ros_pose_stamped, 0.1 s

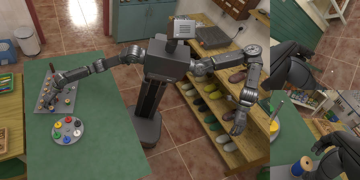R 382 -697 78, 16 -8 -98, 86 -48 18, 42, tips 13 11 104, 20 67 105, 6 66 105, -8 33 56, -18 33 50. L 393 410 333, 0 0 -100, -100 0 0, 81, tips 13 10 103, 18 -89 104, 3 -90 105, -11 -90 102, -24 -88 86. Base. Camera 920 -145 1156, -61 -1 -79, -18 98 12
right_pose: {position: {x: 0.3822, y: -0.6972, z: 0.0784}, orientation: {x: 0.858, y: 0.505, z: 0.047, w: 0.077}}
right_gripper: {position: 0.0424}
right_thumb: {thumb_x: 0.0128, thumb_y: 0.0115, thumb_z: 0.1039}
right_index: {index_x: 0.0199, index_y: 0.0666, index_z: 0.1051}
right_middle: {middle_x: 0.0056, middle_y: 0.0663, middle_z: 0.1051}
right_ring: {ring_x: -0.0082, ring_y: 0.0335, ring_z: 0.0555}
right_little: {little_x: -0.0181, little_y: 0.0326, little_z: 0.0502}
left_pose: {position: {x: 0.3931, y: 0.4099, z: 0.3333}, orientation: {x: 0.707, y: -0.707, z: -0.001, w: 0.001}}
left_gripper: {position: 0.0806}
left_thumb: {thumb_x: 0.0126, thumb_y: 0.0104, thumb_z: 0.1033}
left_index: {index_x: 0.0177, index_y: -0.0891, index_z: 0.1042}
left_middle: {middle_x: 0.0033, middle_y: -0.0895, middle_z: 0.1052}
left_ring: {ring_x: -0.0106, ring_y: -0.0901, ring_z: 0.1021}
left_little: {little_x: -0.0237, little_y: -0.0879, little_z: 0.0857}
base: {forward: 0.0000, left: 0.0000, turn_left: 0.000}

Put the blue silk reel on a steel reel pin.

right_pose: {position: {x: 0.3842, y: -0.6985, z: 0.0696}, orientation: {x: 0.859, y: 0.505, z: 0.047, w: 0.077}}
right_index: {index_x: 0.0197, index_y: 0.0672, index_z: 0.1049}
right_middle: {middle_x: 0.0056, middle_y: 0.0662, middle_z: 0.1050}
right_ring: {ring_x: -0.0082, ring_y: 0.0335, ring_z: 0.0556}
right_little: {little_x: -0.0180, little_y: 0.0326, little_z: 0.0503}
left_pose: {position: {x: 0.3932, y: 0.4097, z: 0.3332}, orientation: {x: 0.707, y: -0.707, z: 0.000, w: 0.001}}
base: {forward: -0.0001, left: 0.0000, turn_left: 0.000}
